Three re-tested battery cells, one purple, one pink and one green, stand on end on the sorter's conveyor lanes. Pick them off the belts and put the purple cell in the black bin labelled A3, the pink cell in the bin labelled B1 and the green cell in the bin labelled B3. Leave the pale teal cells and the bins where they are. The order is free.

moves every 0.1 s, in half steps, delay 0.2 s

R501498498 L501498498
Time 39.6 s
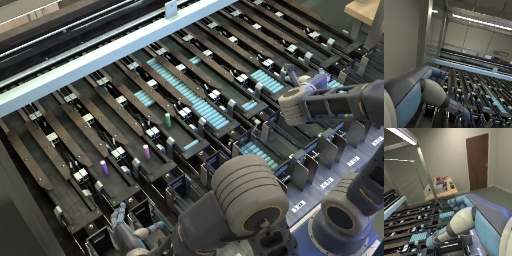C550 R583708475480545587597497523080t513490603i518589604m503590605r489590602e613645378 L474725371529541586592513463080t513510603i518411604m503411605r489410602e529647337

hold
Ri501500500r500491501
Rm501500500r500464495
Ri502500500m502500500r502447472
Rr502458456
Rr502482465
Rr501497483
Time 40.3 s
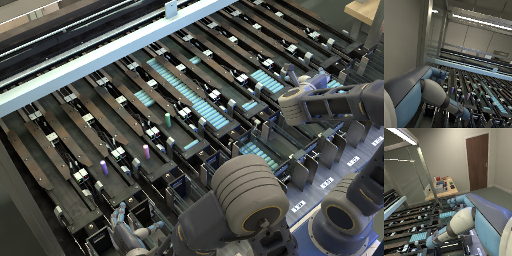C550 R583708475480545587597497523080t513490603i519589604m505590605r490542586e613645378 L474725371529541586592513462080t513510603i518411604m503411605r489410602e529647338

Rr500499494
Rt500501500i500499500m500499500r500500495
R493504499501496498500t500512501i500485501m500488500
R476512501504490493500t500512501
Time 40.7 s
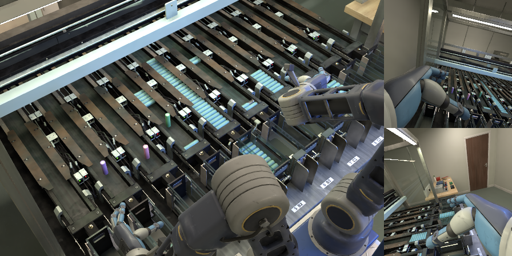C550 R583708475480545587597497523080t513489603i520589604m505590605r492533558e613645378 L474725371529541586592513462080t513510603i518411604m503411605r489410602e529647338

R454524506504484485500t500514501i500488500m500488500
R436532512508478481500t500506500i500496500
R426536514508474478500t500505500i500497500m500495500
R424536513508472478500t500501500i500499500m500499500
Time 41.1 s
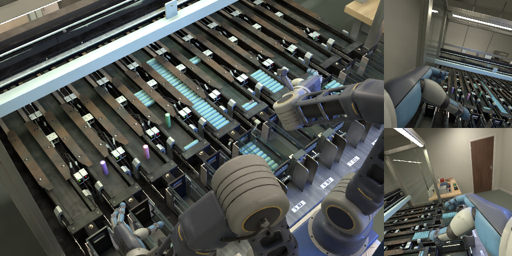C550 R576712476476545586594489532058t513504605i520573605m505576605r491534556e605644385 L474725371529541586592513462080t513510603i518411604m503411605r489410602e529647338

R427536510508472478500t500510500i500495500m500496500r500500499
R431536505508472478500t500501500i500499500m500499500r501500500
R433536502508472478500t500511499i500495500m500494499r500500499
R436536499508474478500t500498500i500501500m500499500r500500501
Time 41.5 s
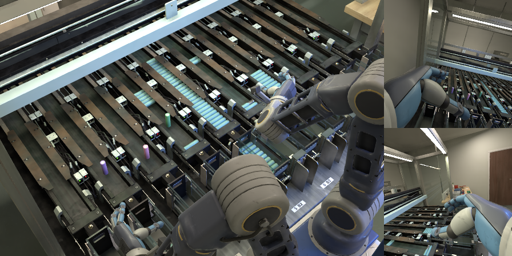C550 R558720479466545583582471549048t513510605i520570605m505572605r492534555e590646397 L474725371529541586592513462080t513510603i518411604m503411605r489410602e529647337

R439534496508474478500t500497500
R443534494507472480500
R446536489508472481500
R447536485509474479500
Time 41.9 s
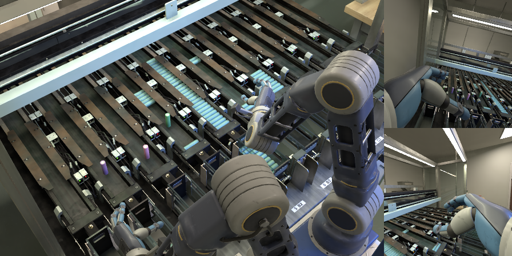C550 R543729479458547578564455562048t513510605i520570605m505570605r492534556e578650406 L474725371529541586592513463080t513510603i518411604m503411605r489410602e529647337

R450534482508474478500
R453534482508472478500
R454536480508472478500
R454536477508474478500
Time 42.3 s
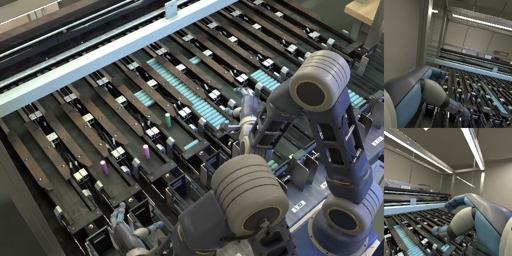C550 R531737475450550571542442570049t513508605i520570605m505571605r492534556e568655412 L474725371529541586592513462080t513510603i518411604m503411605r489410602e529647338

R450534482508474478500
R446534489508472478500
R441534493508472478500
R439534496508474478500
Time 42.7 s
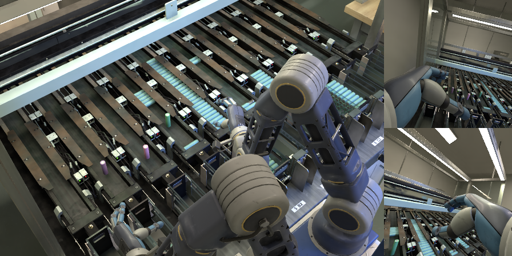C550 R519745471445555563516432572049t513508605i520570605m505571605r492534556e559661416 L474725371529541586592513462080t513510603i518411604m503411605r489410602e529647338

R439534498508474478500
R439536496508472478500
R439534496508472478500
R439534496508472478500
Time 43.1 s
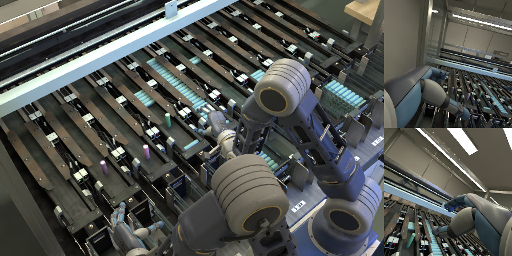C550 R505754471443561556489428568049t513508605i520570605m505571605r492534556e552668419 L474725371529541586592513462080t513510603i518411604m503411605r489410602e529647337

R439534496508474478500
R437536497507474480500
R435540500505474478500
R430548506506474477500
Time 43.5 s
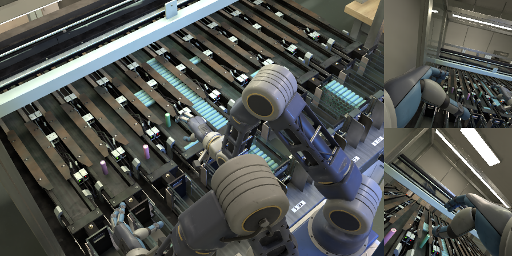C550 R491762470444567548463428559049t513508605i520570605m505571605r492534556e546673420 L474725371529541586592513462080t513510603i518411604m503411605r489410602e529647337

R429558514504478480500
R432566522500484482500
R441564527497490487500
R456558528496496492500
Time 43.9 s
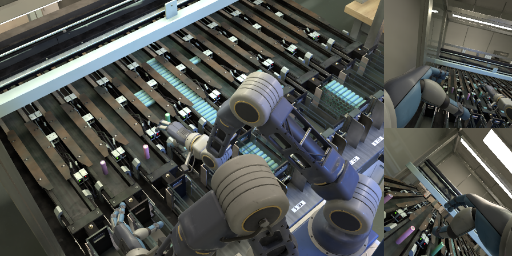C550 R475775472448575540442434548049t513508605i520570605m505571605r492534556e539684424 L474725371529541586592513463080t513510603i518411604m503411605r489410602e529647338

R472542521497500495500
R485522511
R492510506
R497506503498500499500
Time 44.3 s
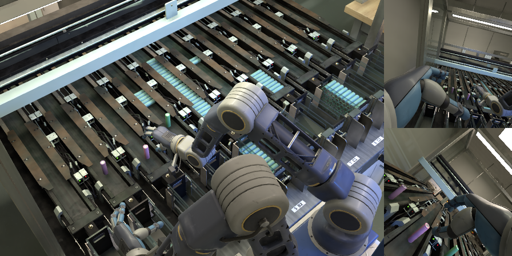C550 R466787477451579537437439548049t513508605i520570605m505571605r492534556e534693427 L474725371529541586592513462080t513510603i518411604m503411605r489410602e529647337

R499500502
hold
hold
hold
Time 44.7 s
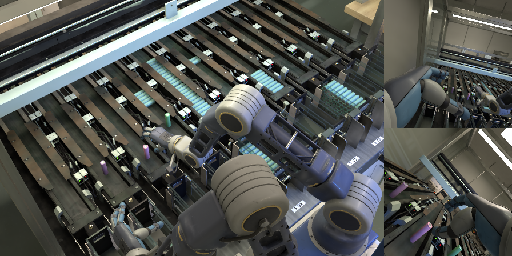C550 R465788478452580537436439548049t513508605i520570605m505571605r492534556e534694428 L474725371529541586592513462080t513510603i518411604m503411605r489410602e529647337

hold
hold
R503496497
hold
R504496498
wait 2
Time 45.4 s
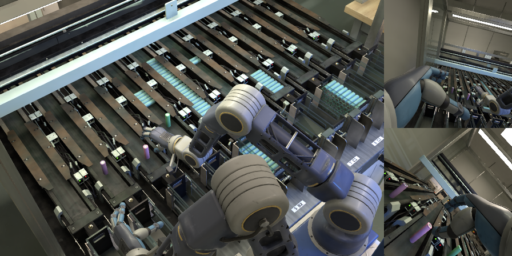C550 R465787478452580537436440548049t513508605i520570605m505571605r492534556e534694428 L474725371529541586592513462080t513510603i518411604m503411605r489410602e529647337

R495510506
R490526515498500499500
R486542523497502497500
R483550527498502496500
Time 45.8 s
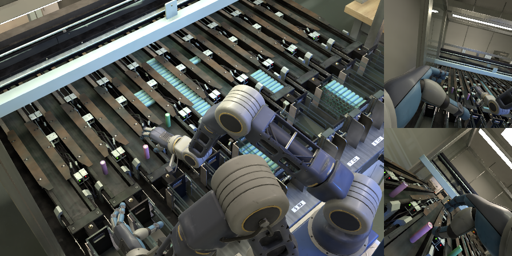C550 R464790480452580536436440548049t513508605i520570605m505571605r492534556e533697429 L474725371529541586592513462080t513510603i518411604m503411605r489410602e529647337

R488550521
R495544512
R499532504
R499520502
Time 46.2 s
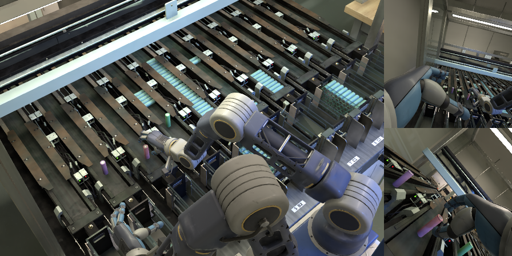C550 R461801484454581536435442549049t513508605i520570605m505571605r492534556e531707432 L474725371529541586592513462080t513510603i518411604m503411605r489410602e529647337

R500510500
R501502498
hold
Rt500506500i500494500m500494500
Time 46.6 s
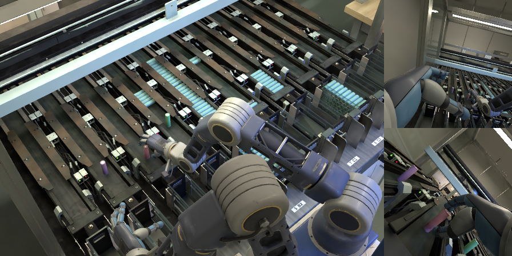C550 R461805484454581536436442549049t513508605i520570605m505571605r492534556e530710433 L474725371529541586592513462080t513510603i518411604m503411605r489410602e529647337

Rt500512500i500488500m500488500
Rt500512500i500488500m500488500
Rt500511500i500488500m500488500
Rt500510500i500494500m500494500
Rt500504500i500494500m500494500
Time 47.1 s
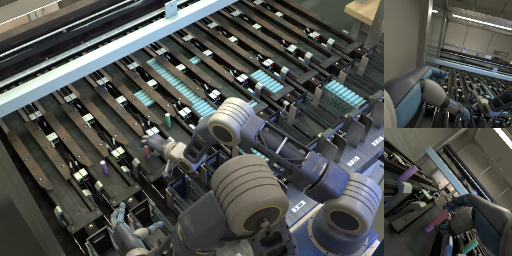C550 R461805484454581536436442549027t513519605i520559606m505559606r492534556e530710433 L474725371529541586592513462080t513510603i518411604m503411605r489410602e529647337

Rt500499500i500498500m500498500
Rt501512496i499492498m500493497r500500498
Rt503525490i498488495m500489494
Rt503530486i498486494m499487493r500500497
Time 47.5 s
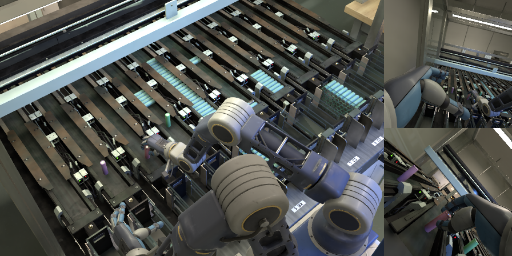C550 R461805484454581536436442549018t513523605i520553606m505554606r492534556e530710433 L474725371529541586592513462080t513510603i518411604m503411605r489410602e529647337

Rt503526488
Rt503527487i498486494m499487494r500500498
Rt503526488r500500498
Rt502524489i497487495m501487495r500500498
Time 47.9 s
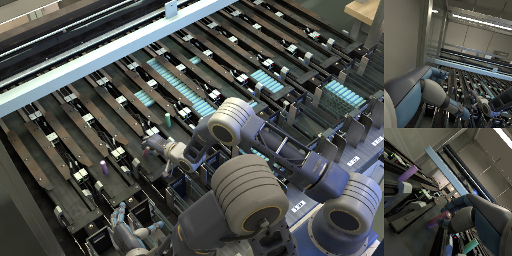C550 R461805484454581536435442549010t513528603i520551605m504551604r492534553e530710433 L474725371529541586592513462080t513510603i518411604m503411605r489410602e529647337

Rt502522491i497488496m501488495r500500498
R503494500t501519493i497490497m501490496r500500498
R504480498t501517494i497491497m500491496r500500498
R507460498t501515495i497493497m500492497r500501498
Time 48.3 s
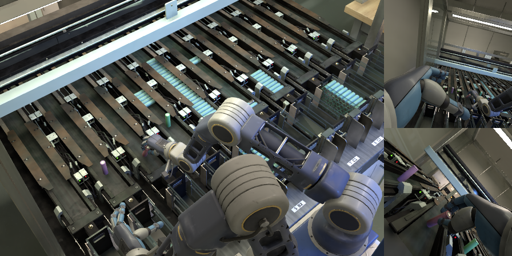C550 R461805484454581536435442549010t513528604i521550605m505552605r492534550e530710433 L474725371529541586592513462080t513510603i518411604m503411605r489410602e529647337

R516434493498500499500t501513496i498494498m499494498
R530414489497502497500t501511496i499495498r500501499
R552416481494504495500r500501499
R575434476491508492500t501512496
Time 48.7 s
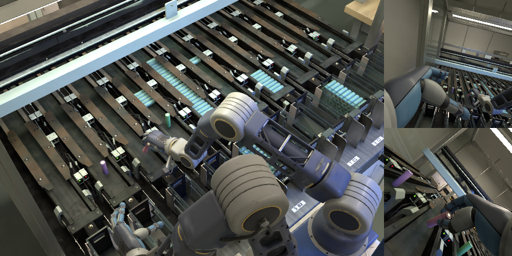C550 R463794483454582535435442550011t513527604i520550605m505552605r492535548e534697431 L474725371529541586592513462080t513510603i518411604m503411605r489410602e529647337

R590456471489510488500t501515495i498493498m500492497r500501499
R596474466487510487500t502519493i498491497m500491496
R599482465487510487500
R601486467487510487500
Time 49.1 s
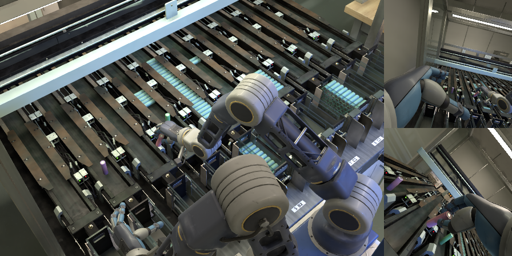C550 R480782478462587532435451558011t513527604i520550605m504551605r492536547e544679426 L474725371529541586592513462080t513510603i518411604m503411605r489410602e529647337

R601486467487510487500t501518493
R601486467487510487500t501517494
R599486465487510487500
R598488467489510488500t501515495i498492497m501493497
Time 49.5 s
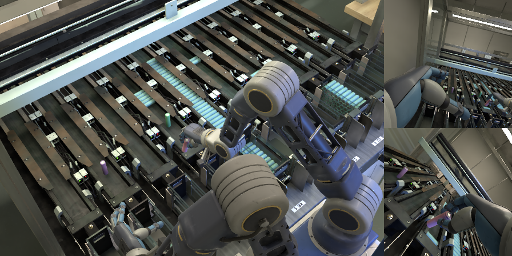C550 R503779470473593526435463567010t513527604i520550605m504551605r492536547e554668422 L474725371529541586592513462080t513510603i518411604m503411605r489410602e529647337

R584502471491508490500t501514495i498493497
R565516478492506491500
R537518487495504493500i499494498m500494498
R515516494
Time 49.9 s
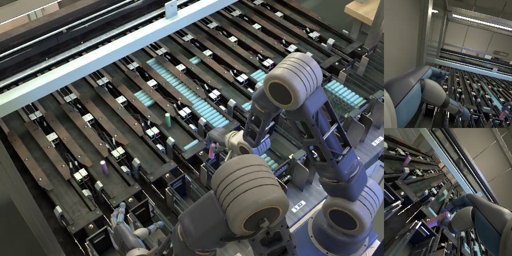C550 R522779463483596520438474574011t513527604i520550605m505551605r492536547e561662420 L474725371529541586592513462080t513510603i518411604m503411605r489410602e529647337

R505512497t501515494i499493497m500493497
R504506498t501515495
hold
Rt501517493i498492497m500491496
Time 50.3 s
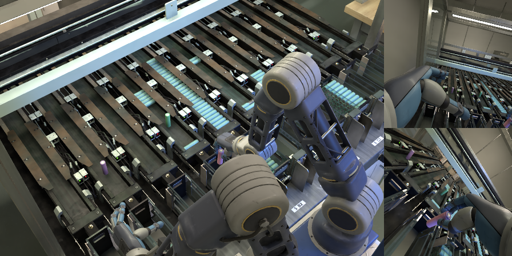C550 R526782462485597519438476575011t513527604i520550605m505551605r492536547e559664422 L474725371529541586592513462080t513510603i518411604m503411605r489410602e529647337

Rt501519493i498491497
hold
R501500498t501520493m499490496
R500514497498500499500t502519493m499491496
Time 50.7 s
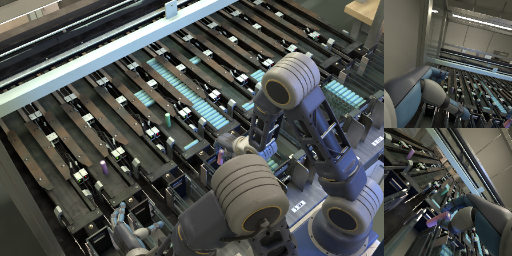C550 R526782462485597519438476575011t513527604i520550605m506551605r492536547e559664422 L474725371529541586592513462080t513510603i518411604m503411605r489410602e529647337

R500530497t501518493i498492497
R500544497498498499500t501516494m500492496
R501558498t501515495i498493498m500492497e456552531
R501568498t501514495m500493497
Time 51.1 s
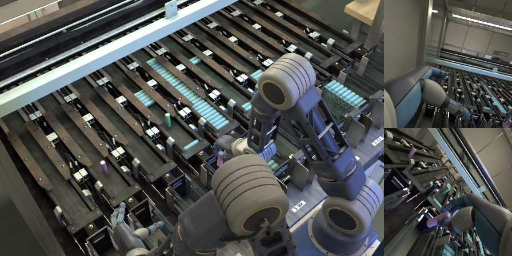C550 R525787462486597518438477575010t513527604i520550605m505551605r492536547e555669425 L474725371529541586592513462080t513510603i518411604m503411605r489410602e529647337

R501574498
R504576498t501513495
R501576498t501513496
R501568498
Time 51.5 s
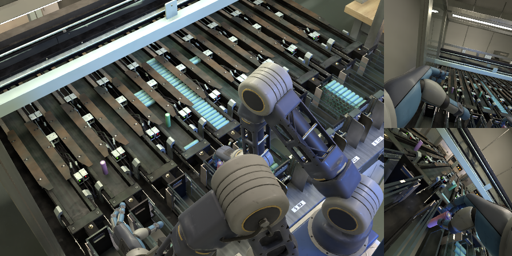C550 R525803462486598517437478574011t513527604i520550605m504552605r492536547e544685433 L474725371529541586592513462080t513510603i518411604m503411605r489410602e529647338

R501556498t501515495
R503538500
R503522500t501511496i499495498m500495498
R501510498t500504499i500498499m500498499
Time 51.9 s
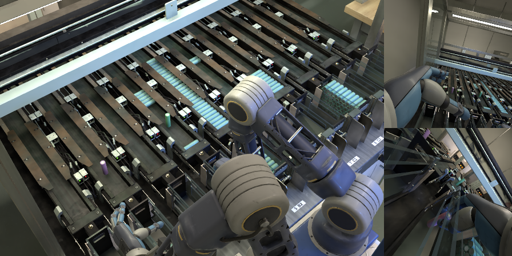C550 R525817462486597517437478574011t513527604i520550605m504551605r492536547e539699438 L474725371529541586592513462080t513510603i518411604m503411605r489410602e529647337

Rt500499500i500501500m500501500
Rt500497500i500503500m500503500
Rt500495500i500505500m500505500
Rt500493500i500509500m500507500r500499504
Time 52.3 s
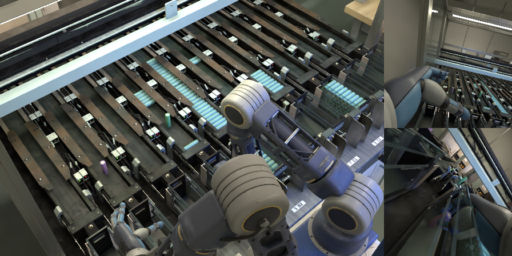C550 R525819462486597517437478574014t512525604i520551605m504553605r492536547e538700439 L474725371529541586592513462080t513510603i518411604m503411605r489410602e529647337

Rt500495500i500507500m501505500
Ri500504500r500499504
Rr500499504
Rr500499504
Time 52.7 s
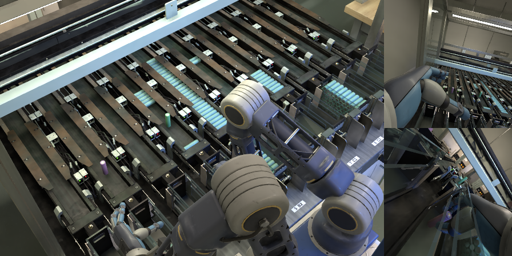C550 R525820462486597517437478574027t512519604i520559605m505559605r492535550e538700439 L474725371529541586592513462080t513510603i518411604m503411605r489410602e529647337

Rr500499503
hold
Rr500500501
R501496498t500497500i500503500m500503500
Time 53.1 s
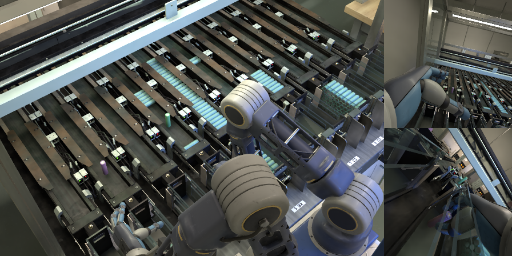C550 R525820462486597517437478574028t512519604i520560605m505560605r492534555e538700439 L474725371529541586592513462080t513510603i518411604m503411605r489410602e529647337

R501482498
R501464498
R501438498
R503418500
R503406500
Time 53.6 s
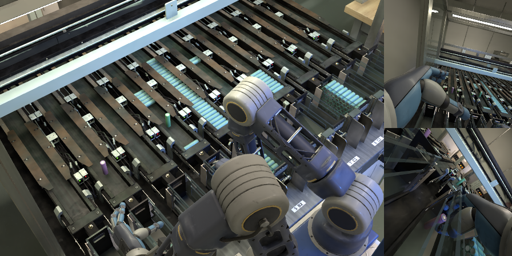C550 R525812462486597517437478574034t512516604i520563605m505562605r492534555e541692436 L474725371529541586592513462080t513510603i518411604m503411605r489410602e529647337

R499404502t501493500i500507500m500507500
R490408512502500504500t501492500i500508500m500508500
R480418527505500507500
R466440550512500510500
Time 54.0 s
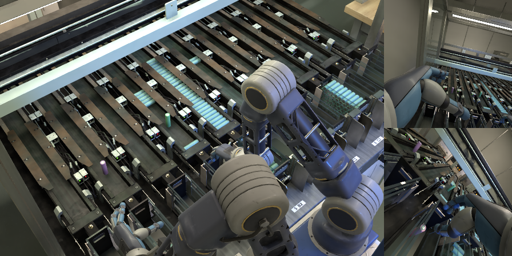C550 R524791463485597518437476574044t513511604i520568605m505568605r492534555e552672427 L474725371529541586592513462080t513510603i518411604m503411605r489410602e529647337

R452462567517498514500
R446482575518498515500
R445492579520498517500
R445496579522498518500
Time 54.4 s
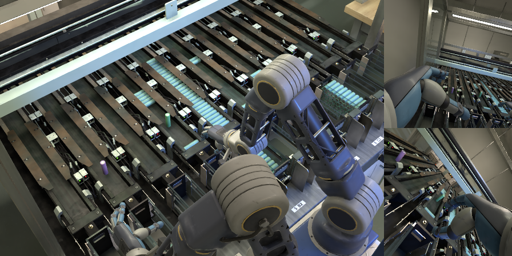C550 R514782477476593528439463570050t513508604i520571605m505570605r492534555e555671428 L474725371529541586592513462080t513510603i518411604m503411605r489410602e529647338

R443498578520498519500
R442500579519500518500
R442502579518500515500
R442508576515498513500e471564528
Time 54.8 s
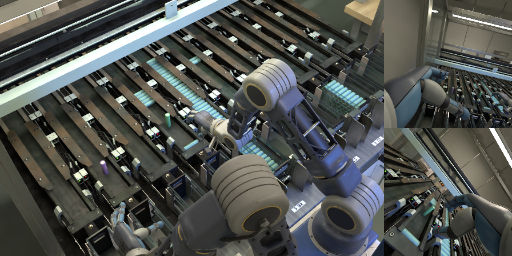C550 R501782496463584541445445563050t513508604i520571605m505570605r492534555e549682436 L474725371529541586592513462080t513510603i518411604m503411605r489410602e529647337

R444516573512498510500
R452522561508500506500
R462524549
R476516529502500501500
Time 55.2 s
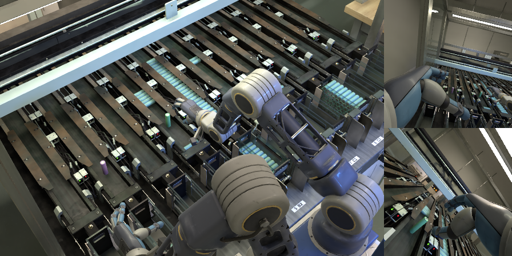C550 R488785512457577548449436557050t513508604i520571605m505570605r492534555e544696442 L474725371529541586592513462080t513510603i518411604m503411605r489410602e529647338

R488508514
R495502506
R497502503
R499500502
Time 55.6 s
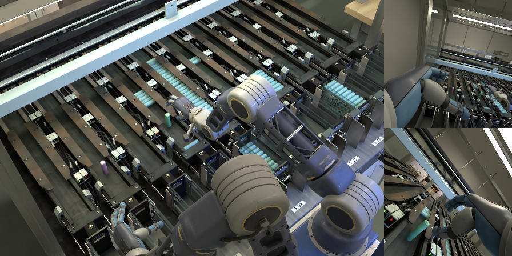C550 R484788517457576548449435557050t513508604i520571605m505570605r492534555e543701445 L474725371529541586592513462080t513510603i518411604m503411605r489410602e529647338

hold
hold
R495508506
R487522515498500499500
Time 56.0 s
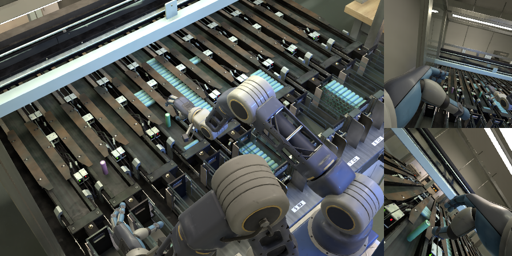C550 R483789517457576548449435557050t513508604i520571605m505570605r492534555e543702445 L474725371529541586592513462080t513510603i518411604m503411605r489410602e529647338

R479538522497500497500
R477548525497500497500
R483550520
R491542511498500499500
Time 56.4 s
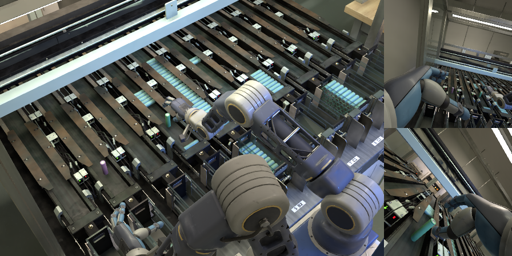C550 R479797522458578547448437558050t513508604i520571605m505570605r492534555e541711447 L474725371529541586592513462080t513510603i518411604m503411605r489410602e529647338

R497532503
R500520500
R501510498
hold
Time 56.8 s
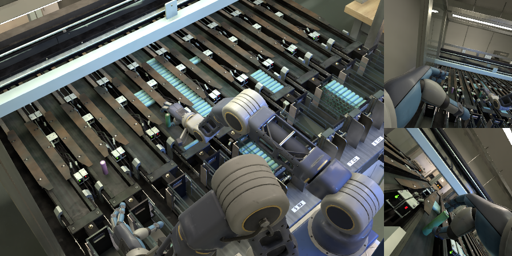C550 R478805523459579546447438558050t513508604i520571605m505570605r492534555e540719449 L474725371529541586592513462080t513510603i518411604m503411605r489410602e529647338

hold
Rt500507500i500493500m500494500
Rt500513500i500487500m500488500
Rt500513500i500488500m500488500
Rt500511500i500488500m500489500
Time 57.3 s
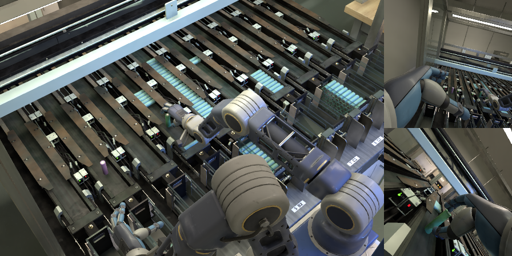C550 R478805523459578546448438558038t513514604i520564605m505565605r492534555e540719449 L474725371529541586592513462080t513510603i518411604m503411605r489410602e529647338

Rt500509500i500495500m500490500
Rt500504500i500495500m500496500
Rt500503499i499497499m500498499
Rt501516494i498491497m499492496r500500498
